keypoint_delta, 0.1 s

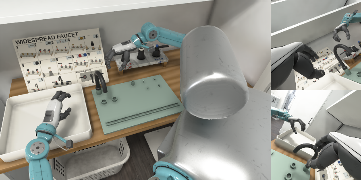R -83 507 686, -33 91 -25, -91 -37 -17, 40, tips 15 19 124, 21 74 125, 4 74 125. L -264 561 508, 15 52 84, 8 84 -53, 40, tips 15 -19 124, 21 -75 125, 4 -74 125. Base. Camera 709, 1 69 73, 100 -2 0

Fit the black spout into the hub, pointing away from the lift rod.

R495502522481494480481476475t500500500i500500500m500500500 L500500500500504498500497503t500501500i500500500m500500500 B500500500
